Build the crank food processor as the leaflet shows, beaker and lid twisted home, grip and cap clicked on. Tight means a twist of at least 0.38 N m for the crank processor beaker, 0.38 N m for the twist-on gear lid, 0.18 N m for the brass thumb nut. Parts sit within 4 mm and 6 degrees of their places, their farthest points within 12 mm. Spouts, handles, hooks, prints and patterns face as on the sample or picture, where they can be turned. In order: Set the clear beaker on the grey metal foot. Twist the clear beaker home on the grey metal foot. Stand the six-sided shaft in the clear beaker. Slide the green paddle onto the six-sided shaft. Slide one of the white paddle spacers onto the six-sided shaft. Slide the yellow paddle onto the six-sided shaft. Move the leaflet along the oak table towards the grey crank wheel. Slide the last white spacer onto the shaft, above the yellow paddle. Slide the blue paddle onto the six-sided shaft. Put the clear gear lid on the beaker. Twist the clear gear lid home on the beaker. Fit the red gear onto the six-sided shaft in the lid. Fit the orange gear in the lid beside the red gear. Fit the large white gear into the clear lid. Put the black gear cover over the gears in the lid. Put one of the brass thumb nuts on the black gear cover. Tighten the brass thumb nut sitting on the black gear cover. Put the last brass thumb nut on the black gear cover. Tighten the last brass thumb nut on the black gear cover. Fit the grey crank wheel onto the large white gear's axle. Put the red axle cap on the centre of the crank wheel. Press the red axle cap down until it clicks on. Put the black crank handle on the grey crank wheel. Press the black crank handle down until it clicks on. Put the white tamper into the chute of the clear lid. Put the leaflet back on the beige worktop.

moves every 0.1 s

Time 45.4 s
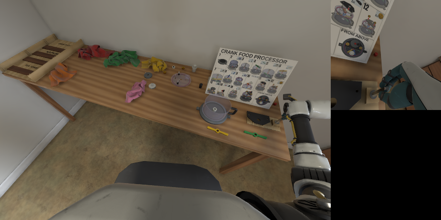C556 R665651339500600500573500568004t516538624i524558626m507556625r490540561l479539555e604604253 E504556

Rr500500497l500500498
R498489500
R496473500r500501498l500501498
R486463502
R469465506
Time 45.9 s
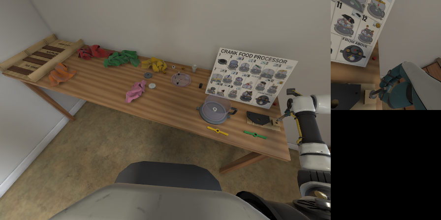C556 R661642340500600500573500568004t516538625i524558626m507556625r491541558l479540552e606602251 E504556

R454472510t500510496m499495498r499501499l500501499
R447479512500501500500t500511496i499495498
R446484512t500511496m499494498r500501499l500501499
R445485513i499494498r500501499
R445485513501500500500
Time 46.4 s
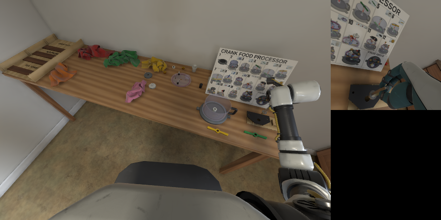C556 R635632346500600500574500568003t516539624i524558625m506555625r490542557l478542551e599609254 E504556

R445485513r500501499
R446484512
R445483512500501500500
R445484512
R445486513
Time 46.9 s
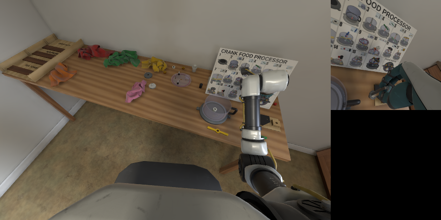C556 R607625352501600501574499567003t516539624i524558625m506555625r490542556l478542551e576619267 E504556

R446492513500500500500
R446500512
R447511511
R450522510
R460530508
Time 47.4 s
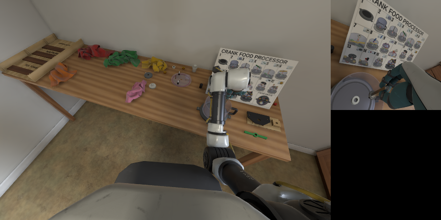C556 R582631358501600501574499567003t516539624i524558625m506555625r490542556l478542551e548622274 E504556

R473531505501501500500t499510497
R485524502
R494512500
hold
hold
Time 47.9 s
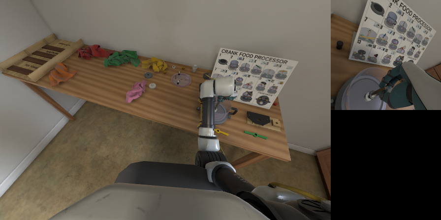C556 R576639359501600502575498566003t516539624i524557625m506555626r490542556l478542551e540624271 E504556

hold
R498497499500499499500
R497499499500498498500
R496500499501497497500
R496501499501497497500
R496501498501497497500
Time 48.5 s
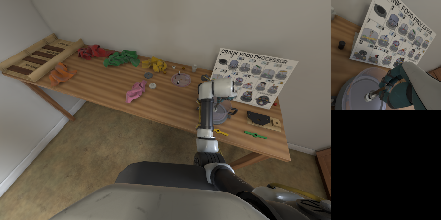C556 R576640359504600503573495569003t516539624i524557625m506555626r490542556l478542551e539624270 E504556

R498502499
R500502499
R501501499
R501501499
R501501499
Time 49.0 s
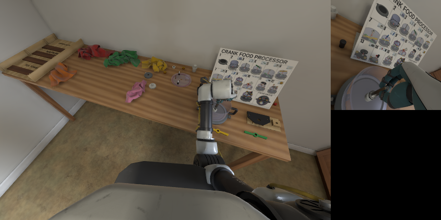C556 R576642359505600503571494570003t516539624i524557625m506555626r490542556l478542551e539625269 E504556

hold
R500500499
R499500499
R499501499
R498502499
